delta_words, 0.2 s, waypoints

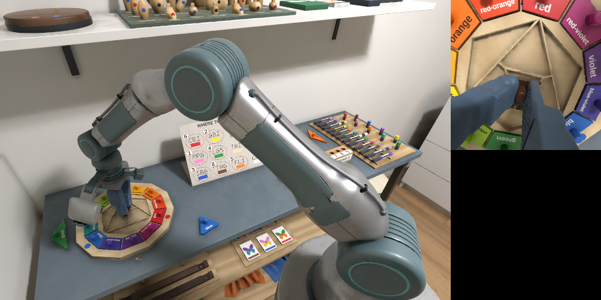R -309 604 506, 0 100 -3, -9 -3 -100, 11. Base. Camera 1467, 0 59 80, 100 -1 0

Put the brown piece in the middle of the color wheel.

R down 8 near 2 cw 2 close 2 B500500500
